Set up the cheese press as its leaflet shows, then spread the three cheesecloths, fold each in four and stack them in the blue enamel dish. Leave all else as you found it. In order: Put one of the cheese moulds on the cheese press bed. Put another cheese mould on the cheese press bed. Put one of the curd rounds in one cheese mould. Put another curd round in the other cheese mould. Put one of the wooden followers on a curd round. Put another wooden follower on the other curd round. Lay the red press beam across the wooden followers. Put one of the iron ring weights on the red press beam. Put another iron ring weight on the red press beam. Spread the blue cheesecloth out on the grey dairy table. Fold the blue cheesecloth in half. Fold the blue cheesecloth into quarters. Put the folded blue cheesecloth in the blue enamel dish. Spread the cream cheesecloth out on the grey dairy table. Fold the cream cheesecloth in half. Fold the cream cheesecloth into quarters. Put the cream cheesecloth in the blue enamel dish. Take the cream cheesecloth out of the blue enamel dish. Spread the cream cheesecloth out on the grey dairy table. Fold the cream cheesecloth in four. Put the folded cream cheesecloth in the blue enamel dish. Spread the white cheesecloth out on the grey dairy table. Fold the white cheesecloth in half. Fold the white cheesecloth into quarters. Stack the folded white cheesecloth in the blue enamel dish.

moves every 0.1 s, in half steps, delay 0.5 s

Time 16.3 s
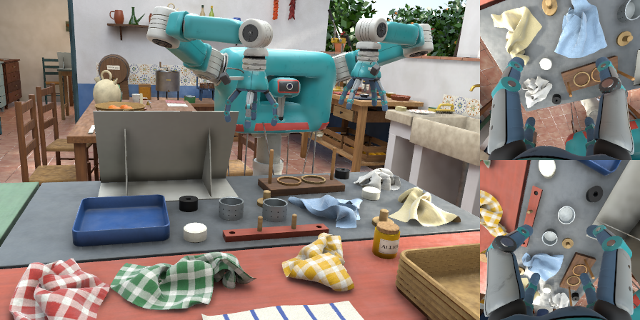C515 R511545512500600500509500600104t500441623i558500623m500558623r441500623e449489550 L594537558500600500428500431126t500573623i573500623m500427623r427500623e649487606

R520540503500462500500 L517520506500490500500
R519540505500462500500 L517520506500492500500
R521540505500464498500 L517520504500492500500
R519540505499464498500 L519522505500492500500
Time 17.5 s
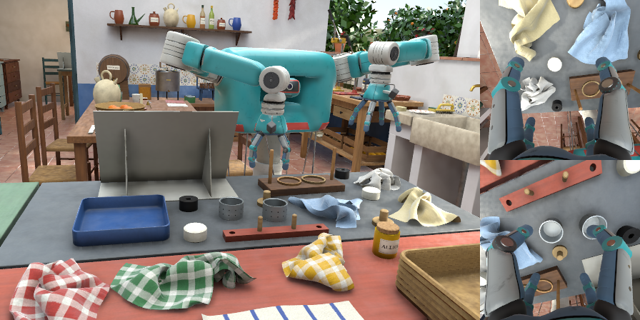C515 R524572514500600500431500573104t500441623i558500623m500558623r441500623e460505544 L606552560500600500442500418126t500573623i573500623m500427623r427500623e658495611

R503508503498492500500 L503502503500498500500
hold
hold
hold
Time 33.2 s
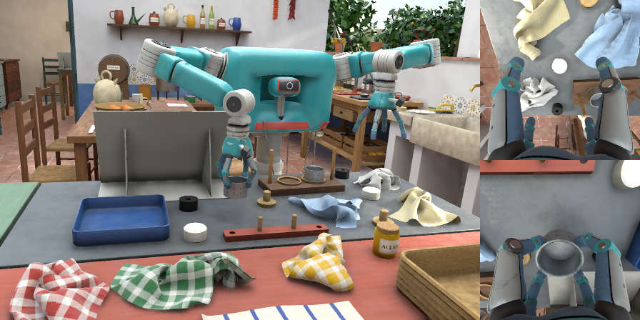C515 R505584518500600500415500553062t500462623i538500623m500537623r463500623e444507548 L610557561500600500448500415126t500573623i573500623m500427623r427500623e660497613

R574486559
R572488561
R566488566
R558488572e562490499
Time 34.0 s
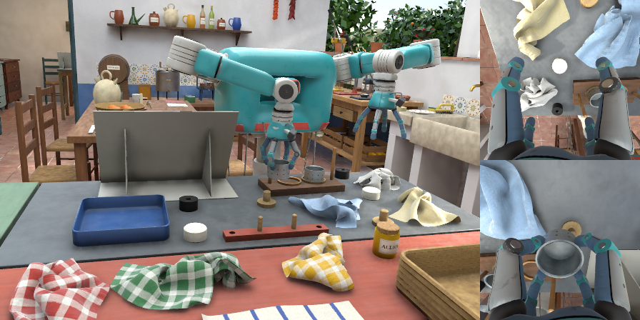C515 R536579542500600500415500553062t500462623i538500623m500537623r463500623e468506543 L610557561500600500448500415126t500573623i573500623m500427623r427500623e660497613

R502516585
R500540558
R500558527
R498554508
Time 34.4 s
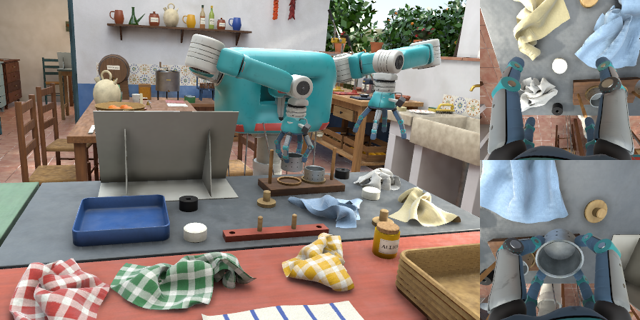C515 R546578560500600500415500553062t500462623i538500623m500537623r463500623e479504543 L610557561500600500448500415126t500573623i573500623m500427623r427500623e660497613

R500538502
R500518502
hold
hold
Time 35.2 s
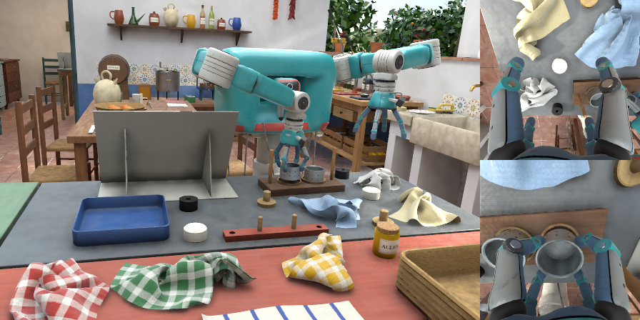C515 R547591575500600500415500553062t500462623i538500623m500537623r463500623e486513543 L610557561500600500448500415126t500573623i573500623m500427623r427500623e660497613

R498508501
R498508501
R500508502
R500506502
R500502502
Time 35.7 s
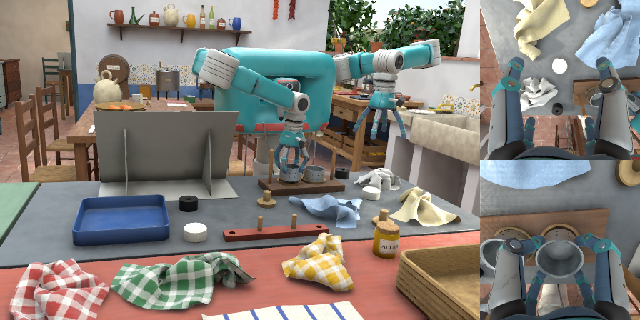C515 R547593575500600501415500553062t500462623i538500623m500537623r463500623e486514544 L610557561500600500448500415126t500573623i573500623m500427623r427500623e660497613

hold
hold
R500498500t500506499i491500498m500491498r509500498
Rt500501500i499500500m500499500r501500500
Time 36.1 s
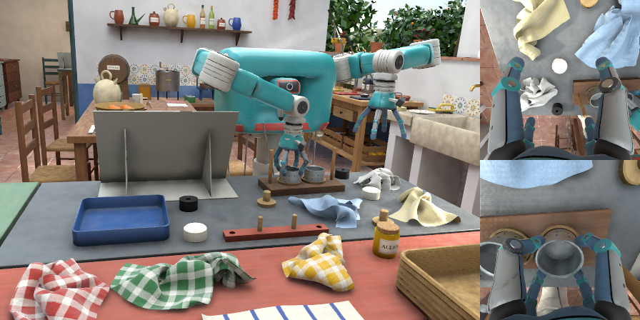C515 R546595575500600500415500553062t500462623i538500623m500537623r463500623e486516544 L610557561500600500448500415126t500573623i573500623m500427623r427500623e660497613

Rt500498500i502500500m500501500r499500500
Rt500497500i503500500m500503500r497500500
Rt500496500i504500500m500504500r496500500
Rt500493500i507500500m500509500r491500500
R500498502t500492500i509500500m500510500r490500500
hold
Rr496500500
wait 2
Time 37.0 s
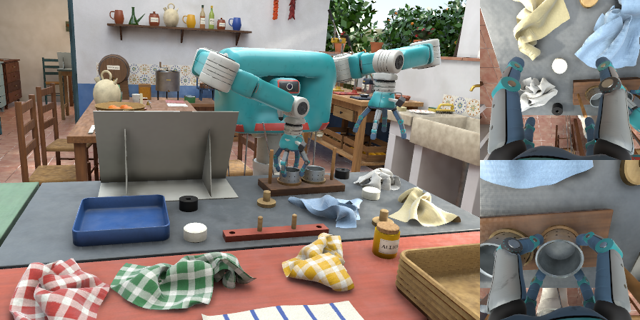C515 R547595575500600500415500553069t500458623i542500623m500541623r459500623e486516544 L610557561500600500448500415126t500573623i573500623m500427623r427500623e660497613

hold
R500476502t500503500i497500500m500497500r502500500 L500502502t500492500i491500500m500509500r509500500
R500452502t500507500i491500500m500490500r509500500 L499508504t500488500i488500500m500512500r512500500
R500428500t500502500i498500500m500498500r501500500e494448501 L499516504t500489500i489500500m500511500r511500500e502504500
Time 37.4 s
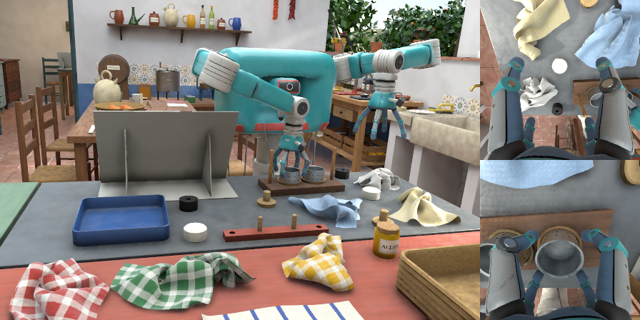C515 R547595575500600500415500553085t500451623i549500623m500549623r450500623e486516544 L610557561500600500448500415126t500573623i573500623m500427623r427500623e660497613

R497416495t500506499i491500499m500491499r508500499 L500520502t500491499i490500499m500510499r510500499e502512499
R485420476t500498500i502500500m500503500r498500500 L500520502t500494500i489500500m500511500r511500500e501516496
R472438454 L500520502t500495500i489500500m500511500r511500500e502514499
R462466435r497500500 L498520501t500495500i495500500m500505500r505500500e499514496
R457490424 L500522502t500494500i495500500m500505500r505500500
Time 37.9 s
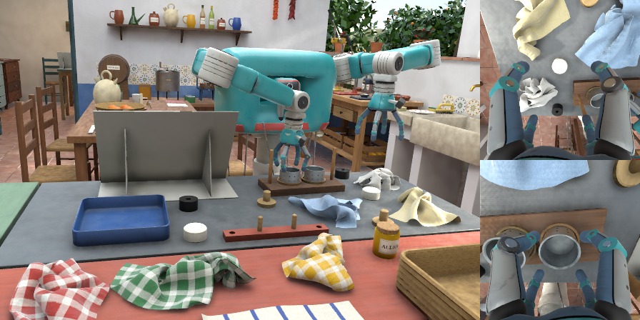C515 R547587575500600500415500553075t500455623i545500623m500544623r455500624e485510543 L610559561500600500448500415110t500562623i562500624m500438624r438500624e660498613

R454502419 L501522502t500492500i496500500m500504500r504500500
R453504414 L500522502t500499501i492500500m500508500r508500500
R454506419 L498520501t500488499i476500496m500524496r524500496
R454502421 L500520502t500498500i499500500m500501500r501500500
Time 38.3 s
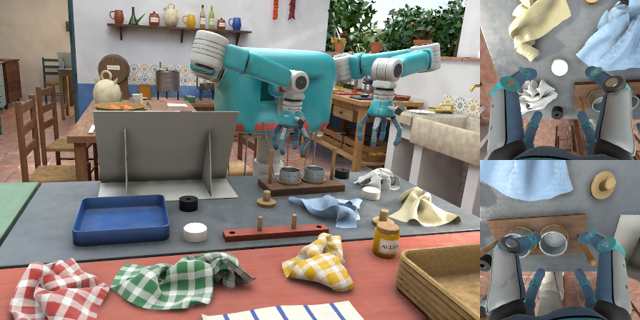C515 R542574566501600500415500552079t500454623i546500623m500546623r454500623e475501543 L610564561500600500448500415092t500555623i551500623m500449623r449500623e660501612

R454500421 L500520502t500498499i499500500m500501500r501500500
R454500419 L500520502t500503500i511500501m500489501r489500501
R456502419 L500522502i507500500m500493500r493500500
R456502421 L500522502
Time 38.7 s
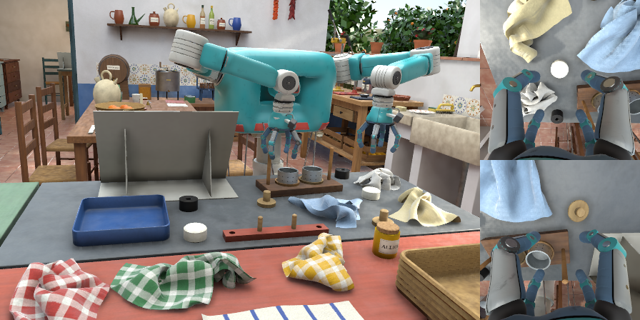C515 R532575548500600501415500553080t500453623i546500623m500547623r454500623e462502544 L610569561500600500448500415076t500548624i542500623m500458623r458500623e660504611

R453502423 L500520502
R451502424 L501520502
R449504424 L501520502
R446506425 L500520502
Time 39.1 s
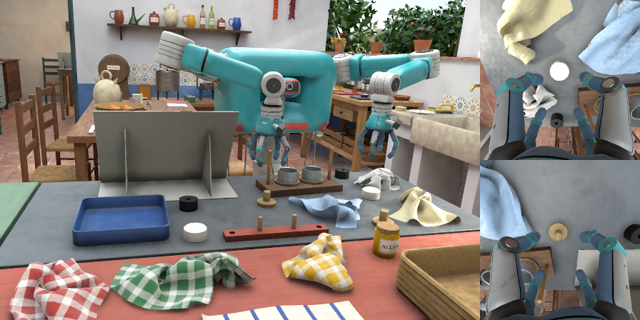C515 R522575530500600501415500553080t500453623i546500623m500547623r454500623e453504545 L610575561500600500448500415077t500547623i544500623m500456623r456500623e660507611

R443506428 L498520501
R441508430 L500522502
R439510431 L500522502
R438510433 L500520502
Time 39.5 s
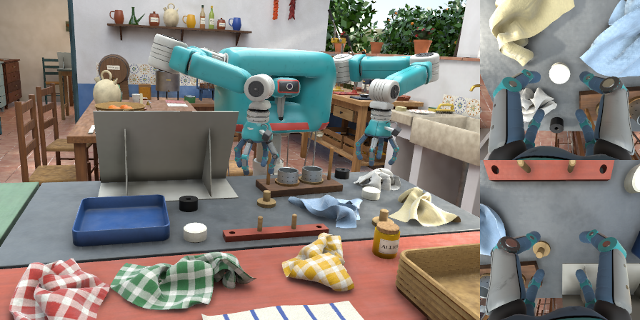C515 R512576513501600501415500552080t500453623i546500623m500547623r454500623e449506546 L610580561500600500448500415079t500547623i546500623m500454623r454500623e660509611

R435512437498500501500 L500520502
R435514439 L499520504
R434516441 L499520504
R438522443 L500520502
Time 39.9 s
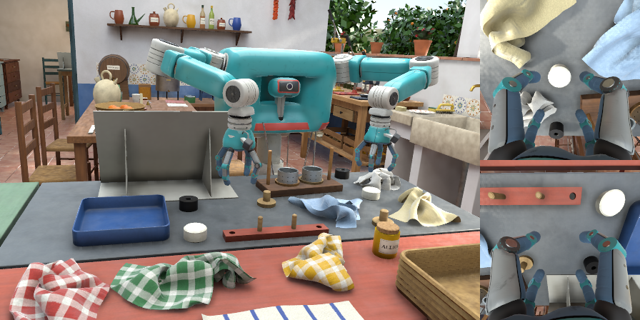C515 R499579497501600501415500553080t500453623i546500623m500547623r454500623e448509546 L610585561500600500448500415079t500547623i546500623m500454623r454500623e660512610

R453538458 L500520500
R471550474 L500518502
R486548488 L500512502
R495536497 L500506502
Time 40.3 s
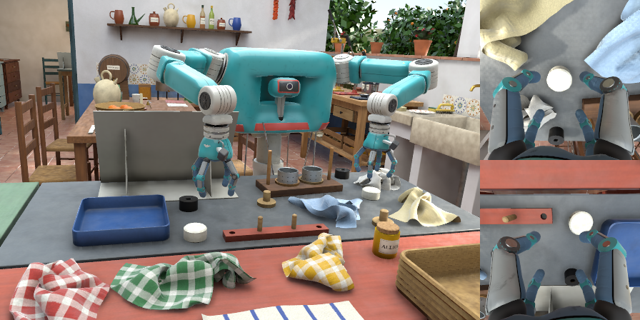C515 R485582484500600500415500553080t500453623i546500623m500547623r454500623e450514545 L610590561500600500448500415079t500547623i546500623m500454623r454500623e660515610

R500518502 L500502502
R500504502
hold
hold
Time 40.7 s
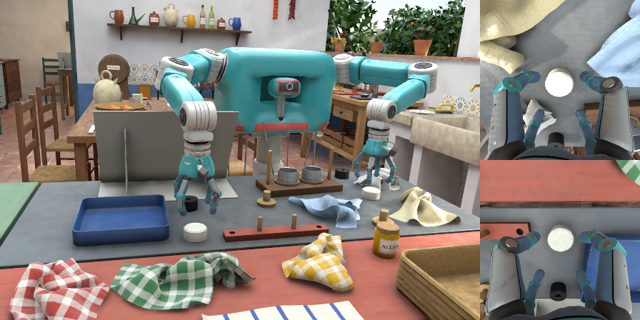C515 R478592477500600500415500553080t500453623i546500623m500547623r454500623e456522544 L610594561500600500448500415079t500547623i546500623m500454623r454500623e659518609

R501504502 L500504502
R501512502 L501514502
R500520502 L501524502
R500524502 L500528502
R500526502 L500528502
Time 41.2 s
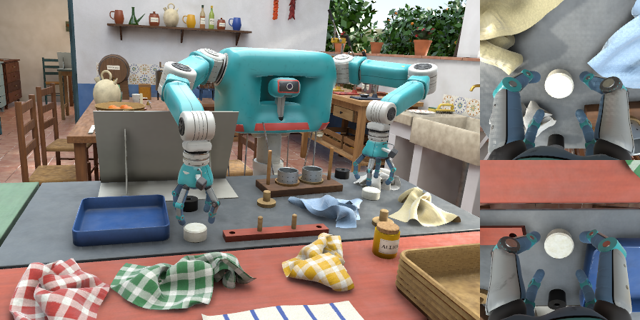C515 R477595477500600500415500553080t500453623i546500623m500547623r454500623e457524544 L610595561500600500448500415079t500547623i546500623m500454623r454500623e659518609

R500524502 L500526502
R500518502 L501520502
R500510502 L500512502
R500502502 L500504502
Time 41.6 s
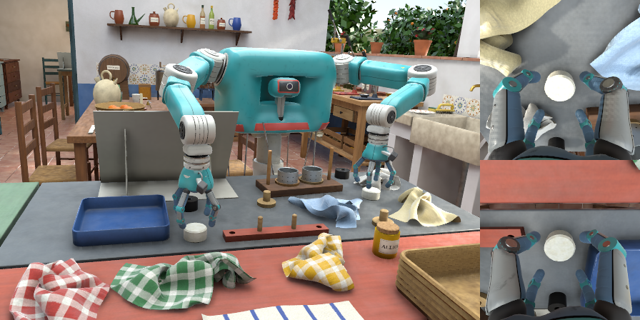C515 R477599477500600500415500553080t500453623i546500623m500547623r454500623e458527544 L610599561500600500448500415079t500547623i546500623m500454623r454500623e659521609

R500498500
hold
hold
Rt500504500i496500500m500496500r504500500 Lt500496500i496500500m500504500r504500500
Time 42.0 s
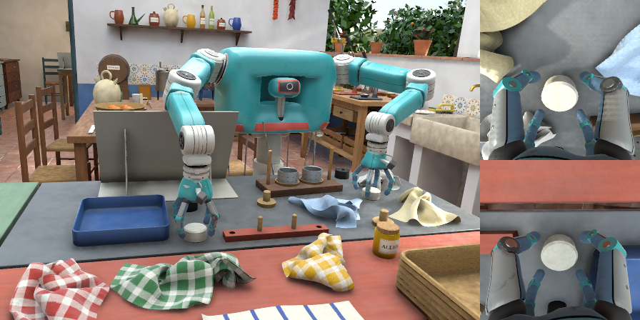C515 R478604477500600500415500553080t500453623i546500623m500547623r454500623e460530544 L610604561500600500448500415079t500547623i546500623m500454623r454500623e658524609

Rt500505500i495500500m500495500r505500500 Lt500495500i495500500m500505500r505500500
Rt500505500i495500500m500495500r505500500 Lt500495500i495500500m500505500r505500500
Rt500505500i495500500m500495500r505500500 Lt500495500i495500500m500505500r505500500
Rt500505500i495500500m500495500r505500500 Lt500495500i495500500m500505500r505500500
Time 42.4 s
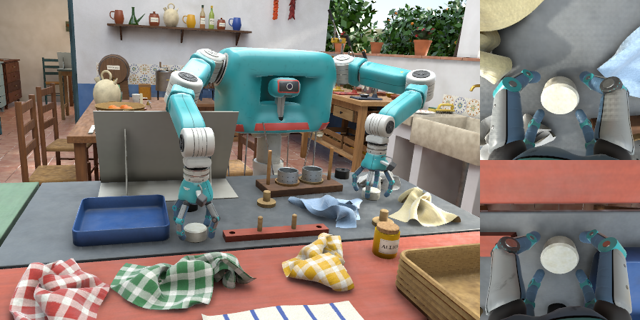C515 R478605477500600500415500553080t500453623i546500623m500547623r454500623e461530544 L610605561500600500448500415079t500547623i546500623m500454623r454500623e658524609

Rt500505500i495500500m500495500r505500500 Lt500495500i495500500m500505500r505500500
Rt500505500i495500500m500495500r505500500 Lt500495500i495500500m500505500r505500500
Rt500505500i495500500m500495500r505500500 Lt500495500i495500500m500505500r505500500
Rt500505500i495500500m500495500r505500500 Lt500495500i495500500m500505500r505500500
Rt500505500i495500500m500495500r505500500 Lt500495500i495500500m500505500r505500500
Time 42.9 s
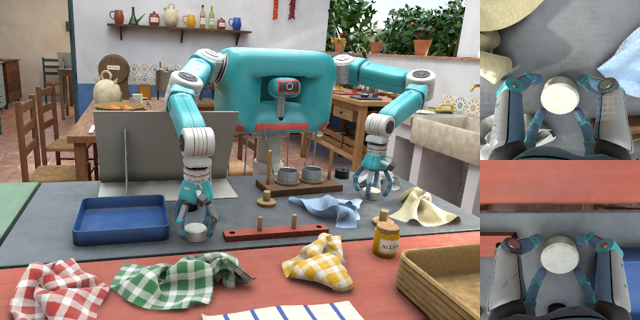C515 R478605477500600500415500553067t500460623i540500623m500541623r460500623e461530544 L610605561500600500448500415066t500540623i540500623m500460623r460500623e658524609

Rt500505500i495500500m500495500r505500500 Lt500495500i495500500m500505500r505500500
Rt500500499i498500500m500498500r501500500 Lt500500499i495500500m500499500r499500500
Rt500504499i495500499m500495499r506500499 Lt500496499i496500499m500505499r505500499
Rt500505498i493500498m500493498r508500498 Lt500495498i494500498m500508498r508500498
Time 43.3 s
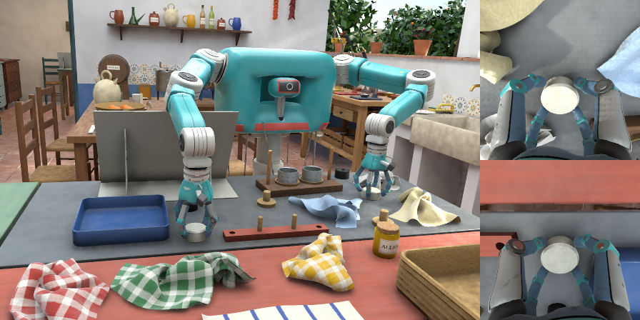C515 R478605477500600500415500553054t500467623i534500623m500535623r466500623e461530544 L610605561500600500448500415054t500533623i534500623m500466623r466500623e658524609

hold
Ri493500498r507500498 Lr507500498
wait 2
R500480502 L500480502
R500460502 L500460502
R499440504 L498436500e506460501
R502430509 L495424503e504454501
R509430523 L483424504e502456500
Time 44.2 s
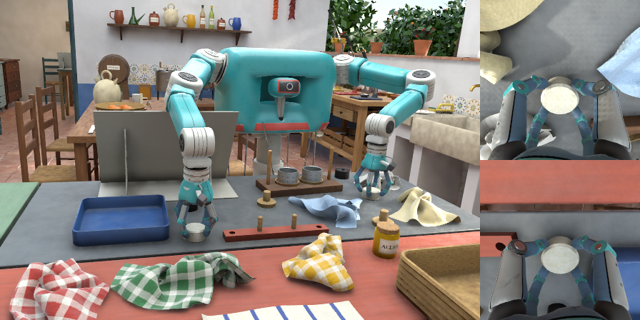C515 R478605477500600500415500553051t500468623i532500623m500533623r468500623e461530544 L610605561500600500448500415051t500531623i532500623m500467623r467500623e658524609

R519442540 L467432508
R526458554 L450446512
R530468561e458460512 L435460515
R531476565e466466512 L428472515
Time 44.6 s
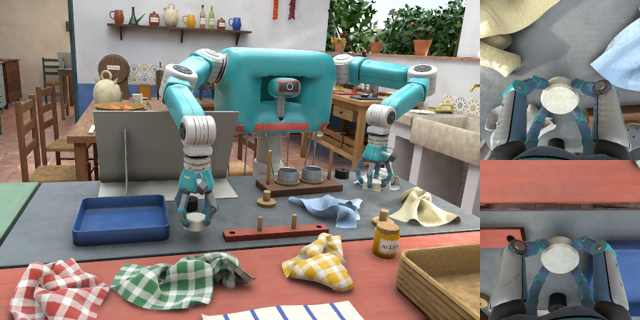C515 R478594477500600500415500553051t500468623i532500623m500533623r468500623e455523544 L610593561500600500448500415050t500531623i532500623m500467623r467500623e659517609

R533478566e472472512 L426478517
R533476566 L424476516
R531478567 L425480521
R533478566 L428480526
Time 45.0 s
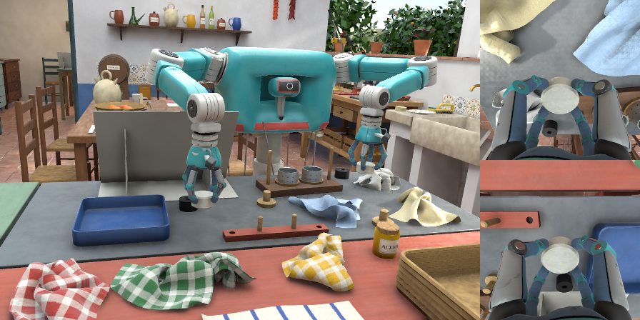C515 R483585487500600500415500553051t500468623i532500623m500533623r468500623e445513547 L600582564500600500448500415050t500531623i532500623m500468623r467500623e656511606

R533478566 L430484534
R533478566 L438486544
R531478565 L448494553
R531478559 L459508550
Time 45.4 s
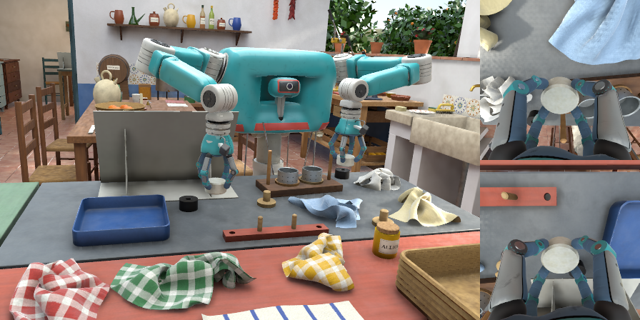C515 R490580501500600500415500553050t500468623i532500623m500533623r468500623e439508550 L584578567500600500448500415050t500531623i532500623m500468623r467500623e647509599

R526480552 L472520540
R521486542 L486528523e489510493
R515490530e500500500 L496528509e495512497
R508492516e502490500 L500514502
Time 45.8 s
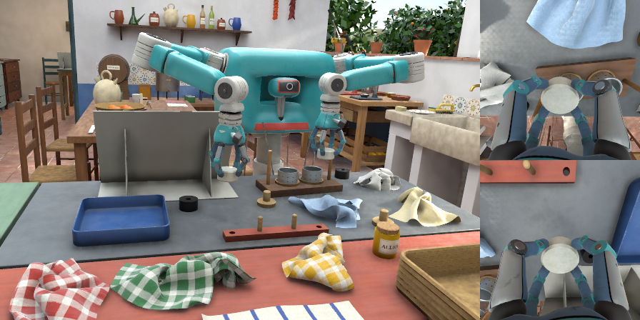C515 R497577515500600500415500553050t500468623i532500623m500533623r468500623e437504551 L571576576500600500448500415050t500531623i532500623m500468623r467500623e639509595

hold
L500498502
hold
hold
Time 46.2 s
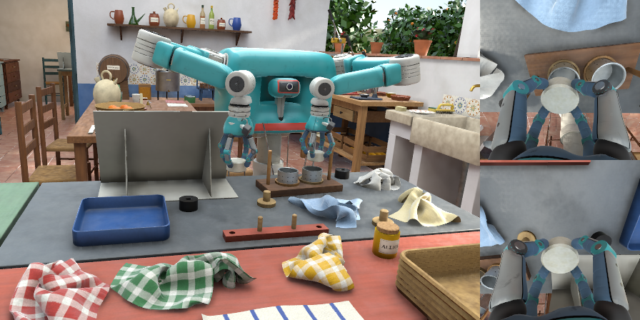C515 R502574524500600500415500553050t500468623i532500623m500533623r468500623e437503551 L567582582500600501448501415050t500531623i532500623m500468623r467500623e636511593

L498500500
L494504499
L490510498
L490512498
L494514499
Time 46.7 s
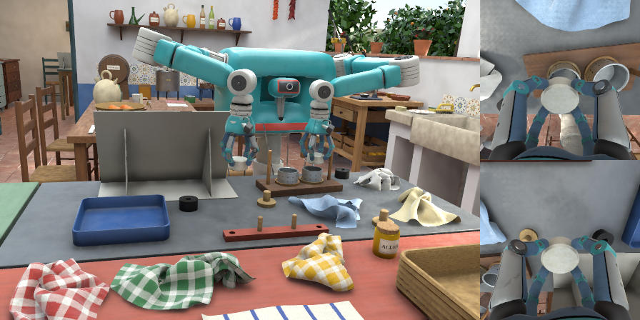C515 R503574525500600500415500553050t500468623i532500623m500533623r468500623e438501551 L567582582500600501448501415050t500531623i532500623m500468623r467500623e636512593

L498514500498500500500
L500514502
L500514502
L500510502
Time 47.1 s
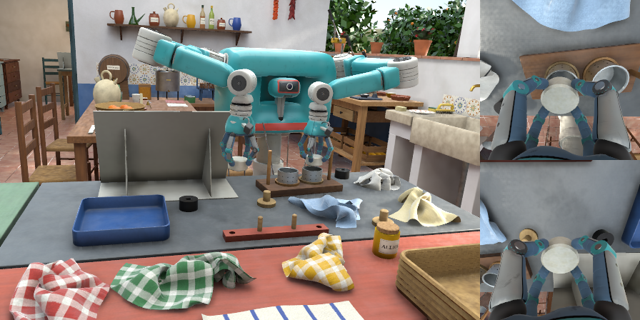C515 R503574525500600500415500553050t500468623i532500623m500533623r468500623e438501551 L566585581500600501448501415050t500531623i532500623m500468623r467500623e635513592

L500506502
hold
hold
hold
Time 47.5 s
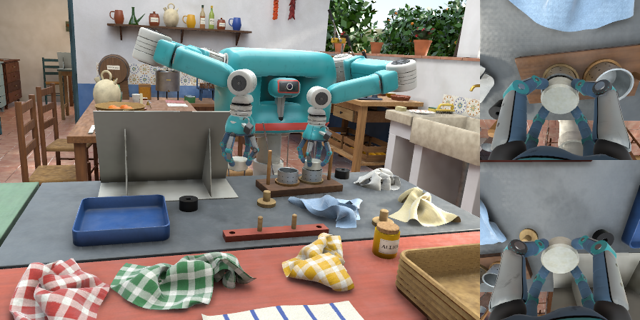C515 R503574525500600500415500553050t500468623i532500623m500533623r468500623e438501551 L565589581500600500448500415050t500531623i532500623m500468623r467500623e634516592

L500498502t500498500i497500499m500503499r503500499
Lt500499500i499500500m500501500r501500500
Lt500502500i502500500m500498500r499500500
Lt500503500i503500500m500497500r497500500
Lt500504500i504500500m500496500r496500500
Lt500505500i504500500m500496500r496500500
Li504500500
Lr498500500
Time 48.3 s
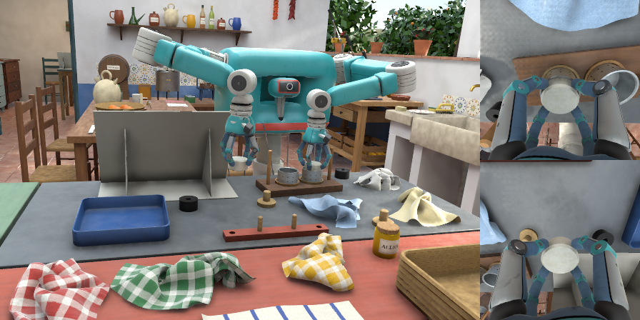C515 R503574525500600500415500553050t500468623i532500623m500533623r468500623e438501551 L565590581500600500448500415051t500532623i532500623m500467623r467500623e634517592

hold
Lm500499500
hold
hold
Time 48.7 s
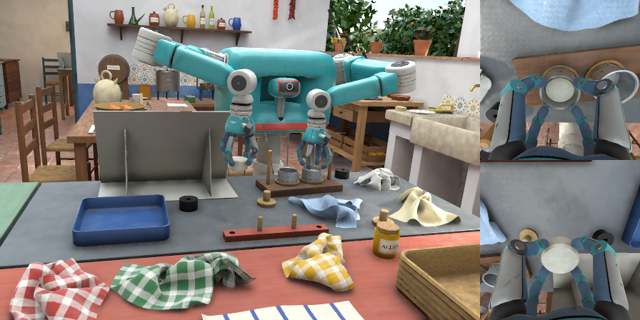C515 R503574525500600500415500553050t500468623i532500623m500533623r468500623e438501551 L565590581500600500448500415060t500537623i536500623m500463623r463500623e634517592

L500478502t500499500i498500500m500502500r502500500
L500456502t500495499i493500499m500508499r507500499
L500436502t500499500i499500500m500501500r501500500
L500424500t500495499i494500499m500506499r506500499
L504418493t500499501i500500501m500499501r500500501
R501496502 L508424483t500497500i496500500m500505500r504500500
R516496510 L522446462498500501500t500501501i501500501m500499501r499500501
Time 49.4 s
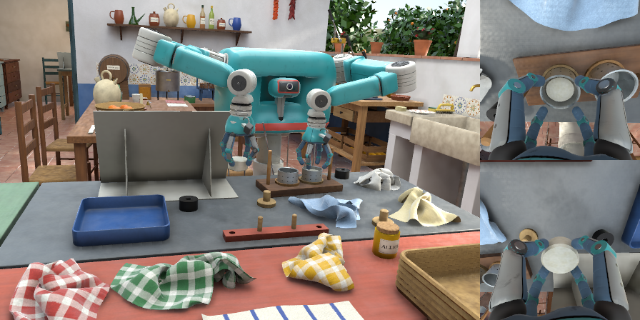C515 R503574524500600500415500553050t500468623i532500623m500533623r468500623e438501551 L565587581500600500448500415062t500538623i538500623m500462623r462500623e634514592

R535494517 L531472442496500501500t500501500m500499500
R554492524 L537490433494500499500r498500500
R567490529 L538498431494500499500
R572490532 L538502429494500501500i501500500
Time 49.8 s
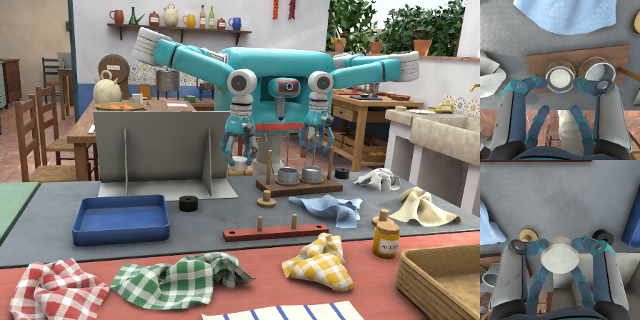C515 R503574525500600500415500553050t500468623i532500623m500533623r468500623e438501551 L566571579500600500448500415054t500534623i534500623m500466623r467500623e636505594

R574490533 L538504429494500501500
R574490533 L538506431494500499500
R572490532500500498500 L535508432494500499500
R570492536 L535510432492500498500
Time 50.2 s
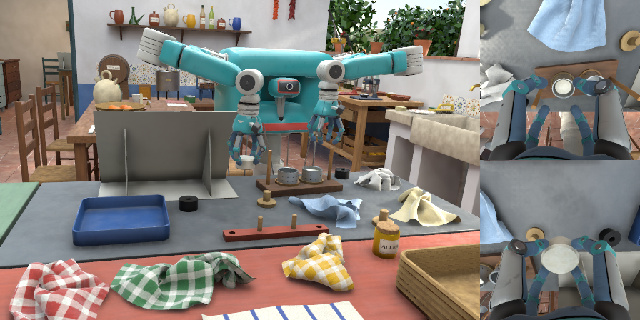C515 R511573528500600500415500553050t500468623i532500623m500533623r468500623e446502548 L572566567500600497448497415055t500535623i534500623m500466623r466500623e639504595

R568492541e565496493 L535512432492500500500
R562492550e563492497 L535516432492500500500
R551492560 L535518432492500500500
R536494571 L533518432490500500500
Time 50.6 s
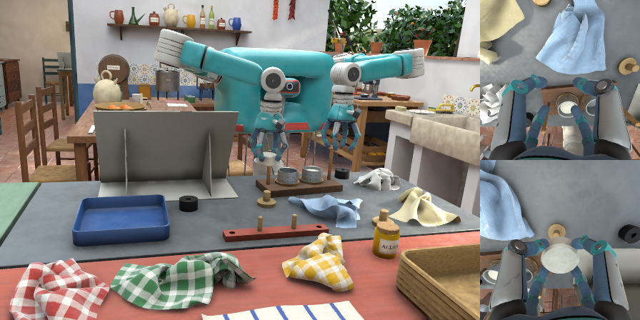C515 R527572535500600500415500553050t500468623i532500623m500533623r468500623e459502544 L580568551500600493448494415055t500535623i535500623m500466623r466500623e639506595

R523496576 L533518432490500498500
R507498580 L533518434492500498500
R496500582 L533520434492500500500
R493508579 L532524436492500500500
